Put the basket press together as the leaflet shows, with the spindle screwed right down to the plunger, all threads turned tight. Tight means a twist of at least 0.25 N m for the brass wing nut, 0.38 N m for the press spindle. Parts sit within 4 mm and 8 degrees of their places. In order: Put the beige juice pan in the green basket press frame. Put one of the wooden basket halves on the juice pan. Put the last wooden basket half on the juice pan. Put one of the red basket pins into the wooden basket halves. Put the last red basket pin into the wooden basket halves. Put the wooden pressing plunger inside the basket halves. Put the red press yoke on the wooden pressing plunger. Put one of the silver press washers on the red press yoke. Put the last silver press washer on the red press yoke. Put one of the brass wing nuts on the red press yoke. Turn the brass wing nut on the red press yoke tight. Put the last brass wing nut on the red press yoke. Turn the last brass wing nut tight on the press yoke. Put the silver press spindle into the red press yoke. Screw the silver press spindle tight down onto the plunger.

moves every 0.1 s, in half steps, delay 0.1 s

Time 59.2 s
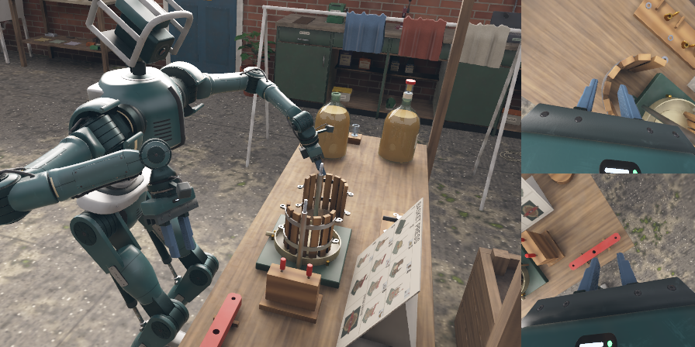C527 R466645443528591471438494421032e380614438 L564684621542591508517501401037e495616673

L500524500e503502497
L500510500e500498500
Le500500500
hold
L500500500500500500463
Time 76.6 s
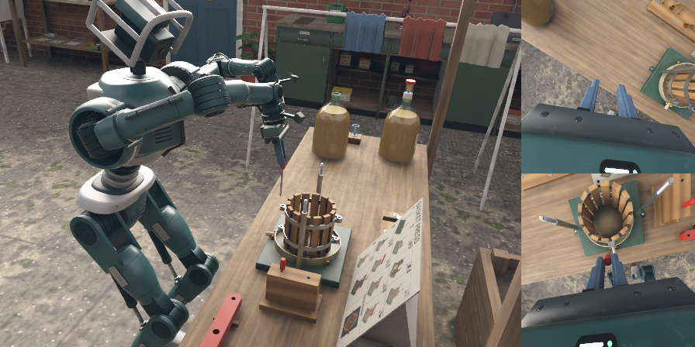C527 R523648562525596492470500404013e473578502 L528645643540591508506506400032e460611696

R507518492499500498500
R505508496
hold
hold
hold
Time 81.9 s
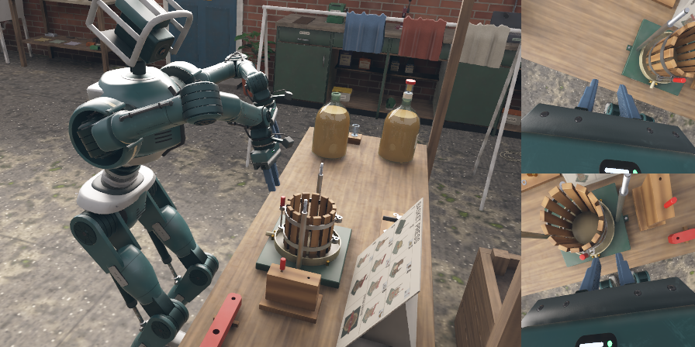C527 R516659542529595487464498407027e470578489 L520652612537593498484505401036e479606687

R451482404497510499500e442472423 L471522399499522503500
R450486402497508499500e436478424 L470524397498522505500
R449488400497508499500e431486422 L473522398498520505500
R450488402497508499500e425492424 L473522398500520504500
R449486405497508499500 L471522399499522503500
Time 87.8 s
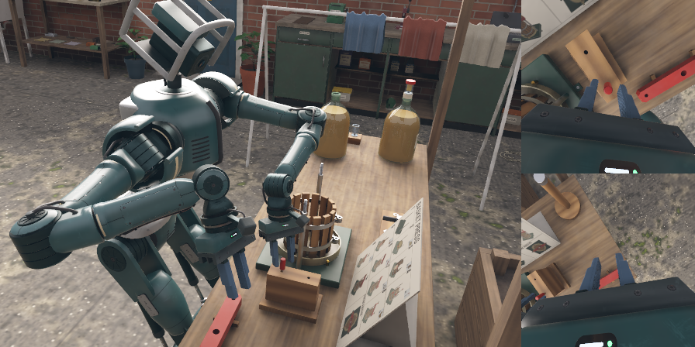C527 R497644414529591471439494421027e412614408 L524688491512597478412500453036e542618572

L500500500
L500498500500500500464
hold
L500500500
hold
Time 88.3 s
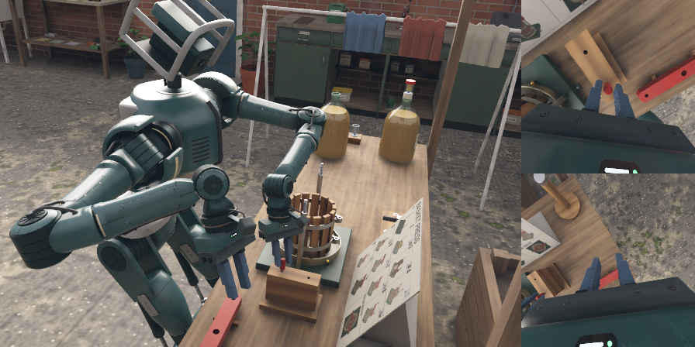C527 R497644414529591471439494421027e412614408 L524688491512597478412500453018e542618572

hold
hold
L500496500
L500468500
L500438500
L501424502
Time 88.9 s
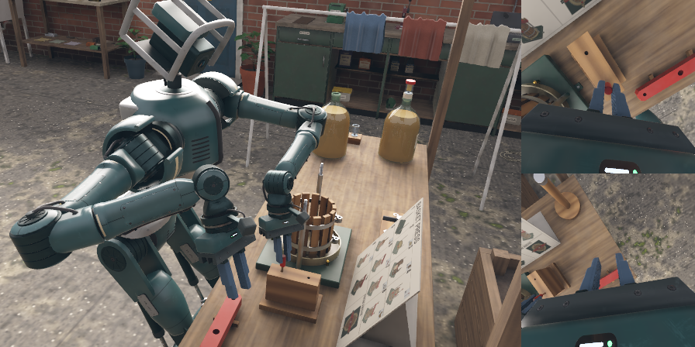C527 R497644413529591471439494421027e412614408 L524684491512597477412500453014e542617572

L500426500
L502432499
L502444499500498500500
L500460500
L500476500
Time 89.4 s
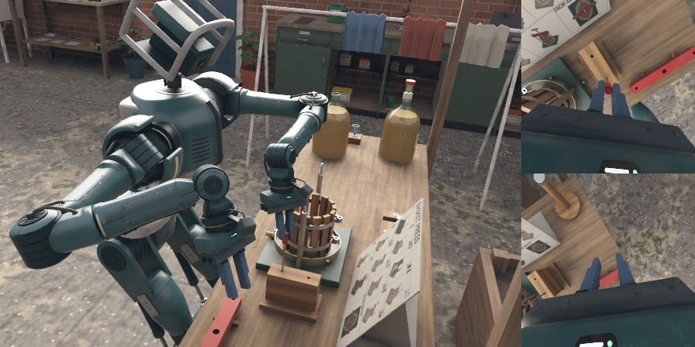C527 R497644414529591471439494421027e412614408 L524666491512597477412500453014e543607574

L502488499
hold
hold
hold
L528492513500492500500
L559482528500482500500
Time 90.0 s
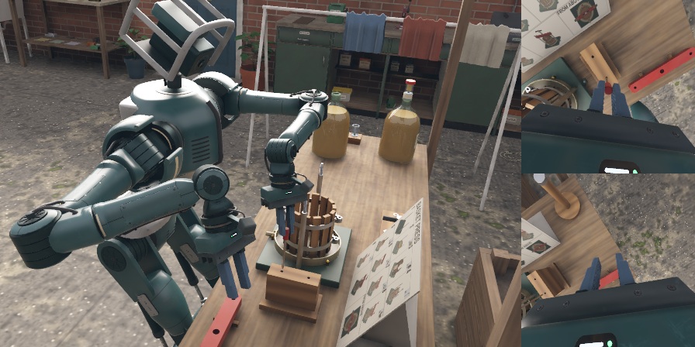C527 R497644414529591471439494421027e412614408 L525663491512597477412500453014e543605574

L579476538500476500500
L589472545502472499500
L593468548502470499500e503476549
L591468553500470500500
L587466559499470498500
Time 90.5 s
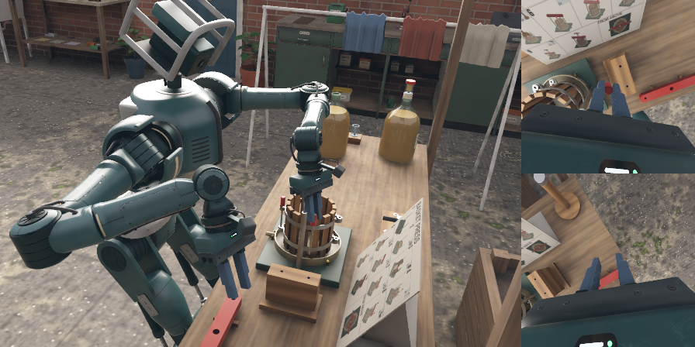C527 R497644414529591471439494421027e412614408 L545656502517597481425500434014e544602586

L580464564499470498500
L571462573502472499500
L558460583502472499500
L538460592500470500500
L520464596500470500500
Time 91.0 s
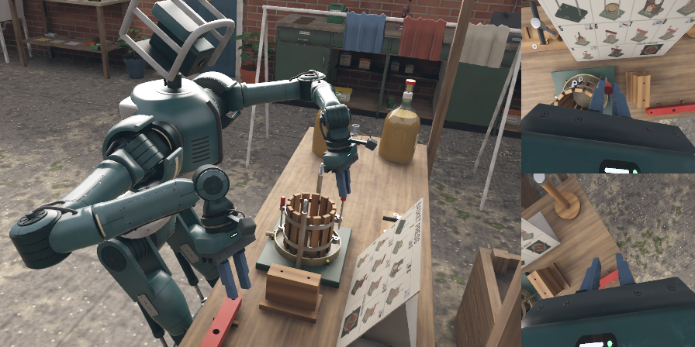C527 R497644413529591472439494421027e412614408 L566646521522597486446500416014e543598602

L509480601502470499500
L503498596502472499500
L499520564500478500500
L498532529501486502500
L500526509
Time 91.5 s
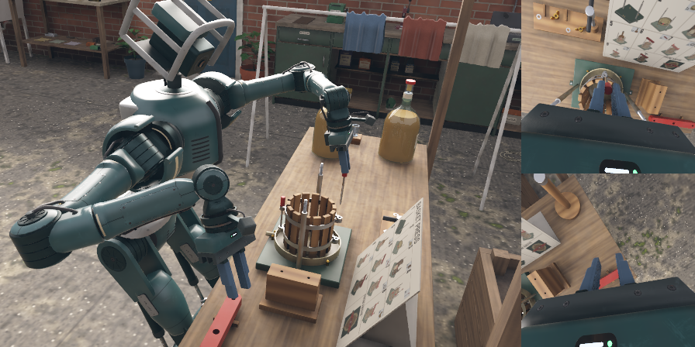C527 R497644414529591471439494421027e412614408 L568643546525596492469500405014e538597622

L501508502500498500500
hold
hold
hold
L504518494
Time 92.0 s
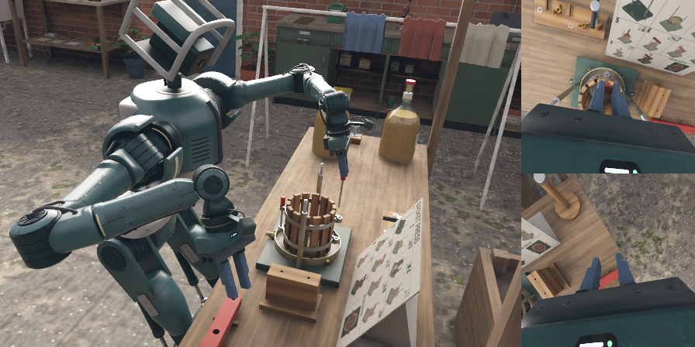C527 R497644414529591471439494421027e412614408 L568646547525597493472500404014e538599623

L507534490499500503500e505508491
L507532490
L504518494
hold
hold
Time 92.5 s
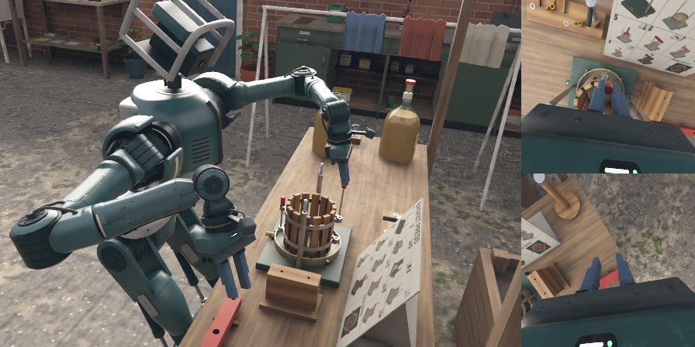C527 R497644414529591471439494421027e412614408 L570653545524597493472499404014e539601621

hold
L500502500
L500506500
L500510500
L500510500
L500510500
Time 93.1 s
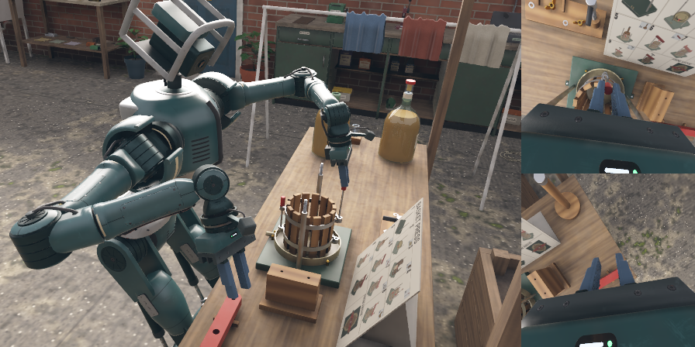C527 R497644414529591471439494421027e412614408 L570654545524597493472499404014e539601621

L500512500
L500500500
hold
hold
L500500500
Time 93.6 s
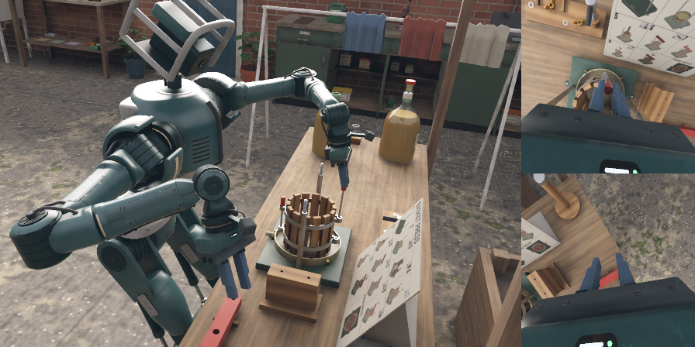C527 R497644414529591471439494421027e412614408 L570654545524597493472499404014e539601621

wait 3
L500504500
L500508500
L500510500
L499510498
L499510498
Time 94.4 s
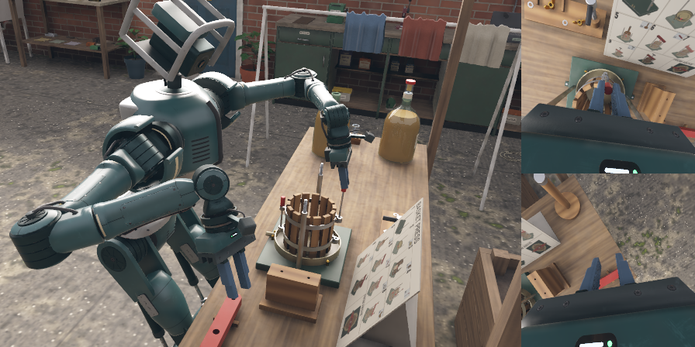C527 R497644414529591471439494421027e412614408 L570655545524597493472500404014e539602621

L500510500
L500512500
L500512500
L500508500
hold
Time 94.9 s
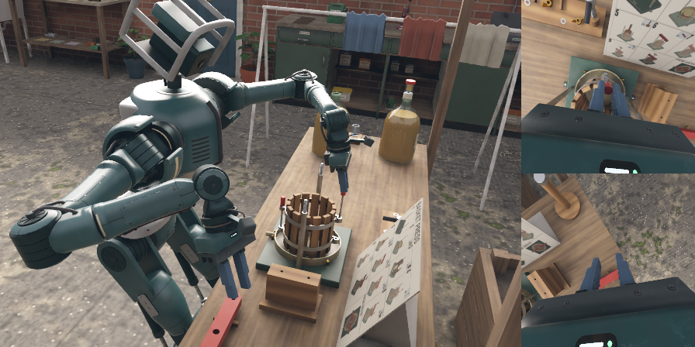C527 R497644414529591471439494421027e412614408 L570659545524597493472500404014e539603621

hold
L500518500
L500538500
L499546498
L499544498
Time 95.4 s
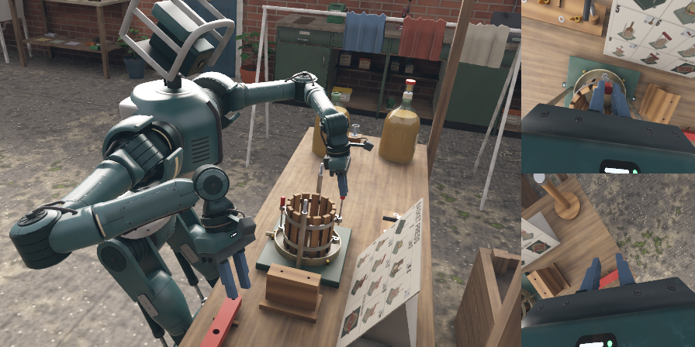C527 R497644414529591471439494421027e412614408 L570663545524597493473500404014e539606621

L499544498
L500544500
L500542500
L499536498
L499528498
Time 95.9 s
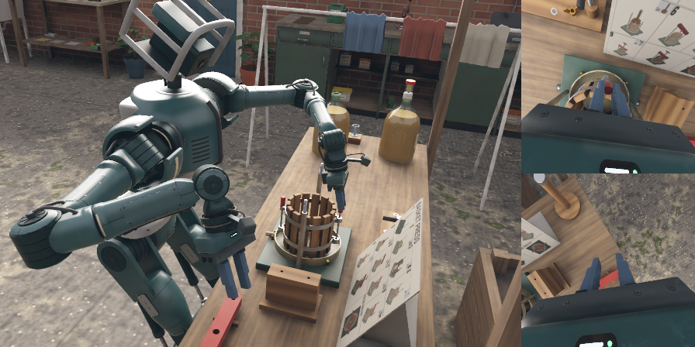C527 R497644414529591471439494421027e412614408 L570675545524597493473500404014e540611620

L499516498
L500508500
hold
L500500500498500501500
hold
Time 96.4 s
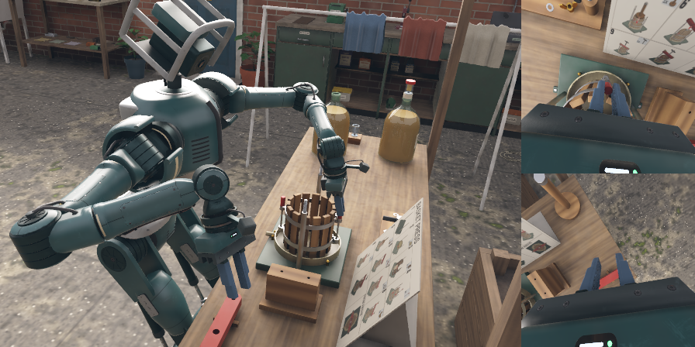C527 R497644414529591471439494421027e412614408 L570679545524597493473500404014e540613620

L499500498500500500514
hold
hold
hold
hold
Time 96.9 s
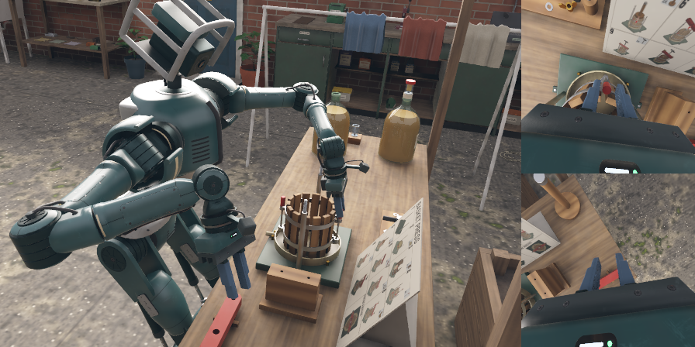C527 R497644413529591471439494421027e412614408 L570679544524597493473499404028e540613620

hold
R531508495500498500532 L502470499e501478502
R564516490499498498500 L502440504499498498500
R586522486501498497500 L500422515500494496500
R596524484501496497500 L496416530502490495500
R603526485500496496500 L494420554502488495500
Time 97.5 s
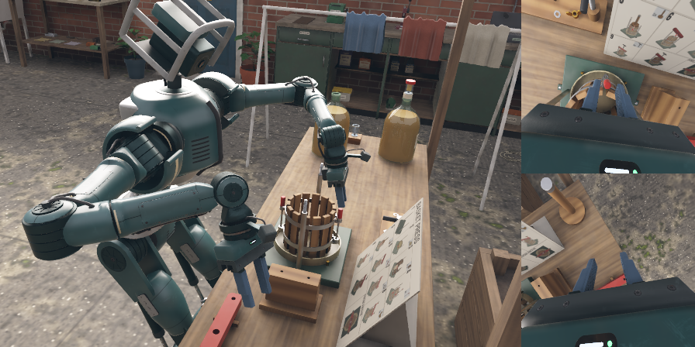C527 R509647412530591472440495420047e421606406 L570668546525596493474500403028e539608622

R603526485500496496500 L490436573502488495500
R605526484500496496500 L487452586500488496500
R605526484500496496500 L486464593502488495500
R603526485500496496500 L485474595502488495500
R605524484500496496500 L484478598502488495500
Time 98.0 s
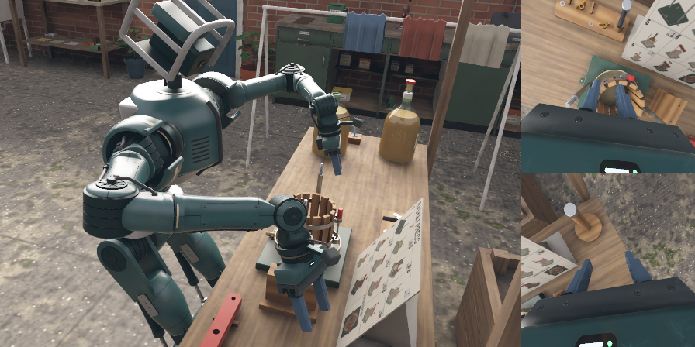C527 R537654408533591474443497418059e446596407 L567652566531595497485502401028e529602639

R605524484500496496500 L484484598502488495500
R605526484500496496500 L484486598502488495500
R605526484500496496500 L484486600502488495500
R602524486500496496500 L484486600502488495500
R581518489 L484488598505488496500
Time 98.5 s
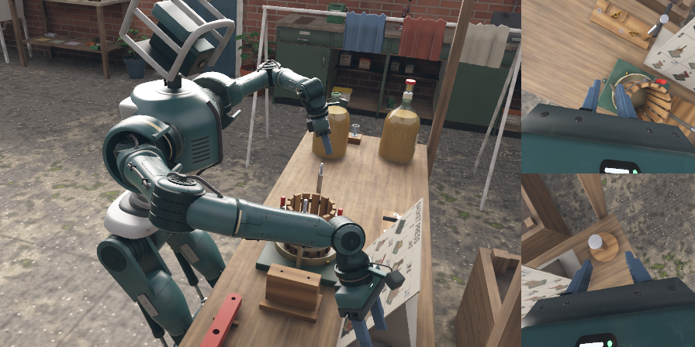C527 R565661403537590476446499416059e471598415 L562647593537593502497503400028e508606658

R554512493498498496500 L484488593505488496500
R526506495 L486490570503490497500
L491494546501494497500
L498498523
hold
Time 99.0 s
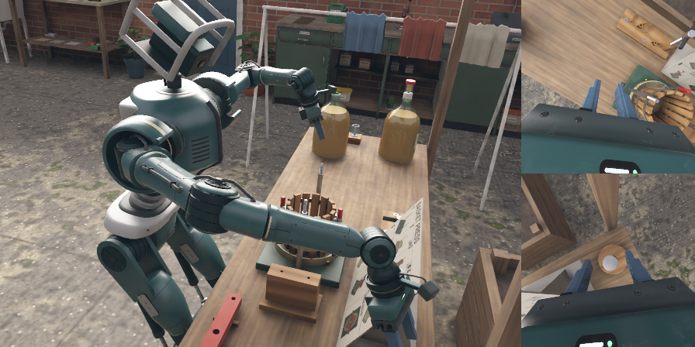C527 R578664402538589476447500415059e483603423 L558644614540591507506505400028e490610666

L500500500
hold
hold
hold
R501526502
R502552504502500499500e511520504
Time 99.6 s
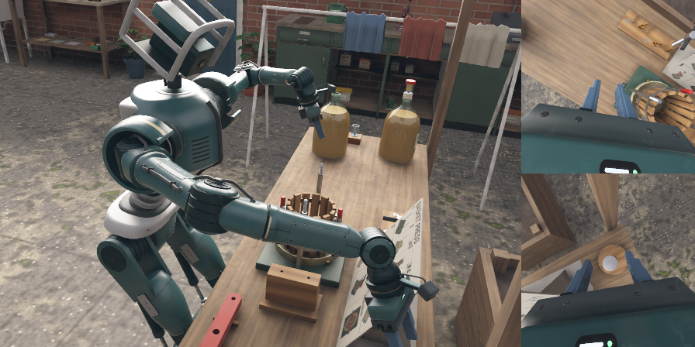C527 R578664402539589476447500415059e483603422 L558644615540591508506505400028e489610667

R499564503e509520505
R499558503e506524504
R499542503
R500528500
R500518500
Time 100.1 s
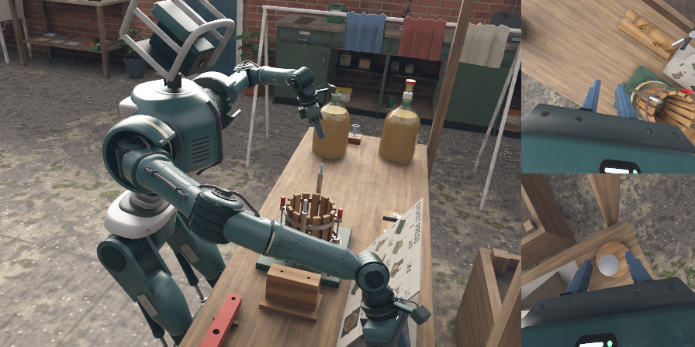C527 R578679402539589477447501415059e485609423 L558644615540591508506505400028e489610667

R500516500
R500516500
R500516500
R500518500
R500518500
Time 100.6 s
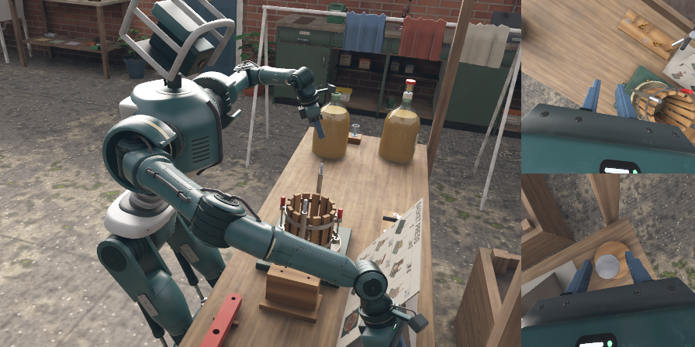C527 R578683402539589477447501415059e486611424 L558644615540591508506505400028e489610667

R500522500
R500524500
R500524500
R500520500
hold
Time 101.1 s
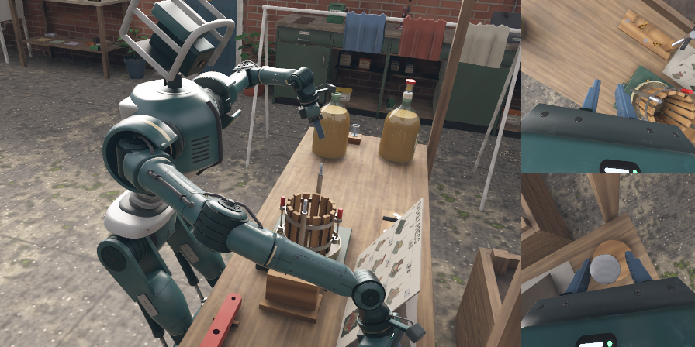C527 R578689402539589476447501415059e487615425 L558644615540591508506505400028e489610667

hold
R500500500500500500460
R500500500500500500460
R500500500500500500460
R500500500500500500460
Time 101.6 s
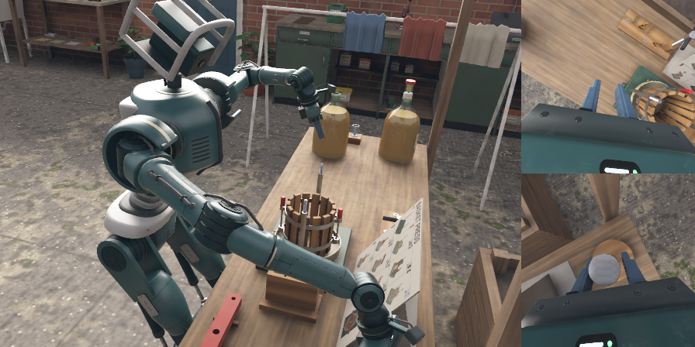C527 R578690402539589477447501415043e487615426 L558644615540591508506505400028e489610667

R500500500500500500462
hold
R500498500
R500482500
R500466500
R502464499
